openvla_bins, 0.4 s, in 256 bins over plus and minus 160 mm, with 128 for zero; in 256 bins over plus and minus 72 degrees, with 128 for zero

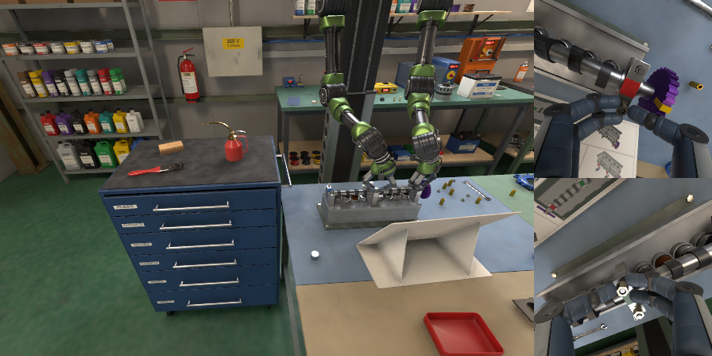R 457 53 1067, 0 82 57, -94 -18 28, 13, tips 0 -16 129, 12 12 131, -12 15 130. L 646 44 1075, 1 83 56, 93 -22 30, 6, tips 0 14 129, 12 -12 131, -12 -7 131. Base. Camera 802, -2 -83 -56

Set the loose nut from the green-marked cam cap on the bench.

128 129 129 128 155 146 12 128 129 127 128 128 127 128 128 127 128 127 129 127 98 108 0 128 124 126 128 131 126 128 132 126 128 128 128
